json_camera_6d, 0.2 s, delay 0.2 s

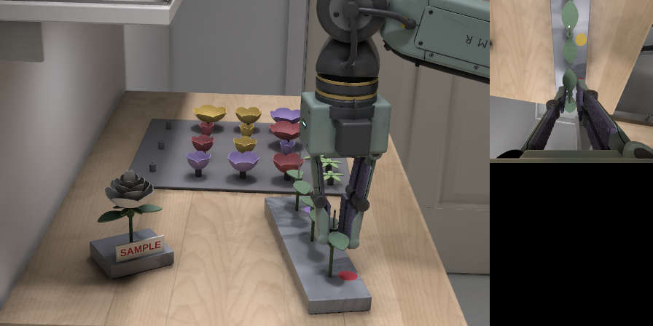R 100 69 896, -3 93 37, 99 -3 15, 17. Base. Camera 1327, 3 -93 -37
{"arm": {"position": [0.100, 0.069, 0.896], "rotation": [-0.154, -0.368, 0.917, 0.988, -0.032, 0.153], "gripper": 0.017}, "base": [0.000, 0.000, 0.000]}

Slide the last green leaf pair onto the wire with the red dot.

{"arm": {"position": [0.100, 0.081, 0.901], "rotation": [-0.154, -0.369, 0.917, 0.988, -0.032, 0.153], "gripper": 0.016}, "base": [0.000, 0.000, 0.000]}
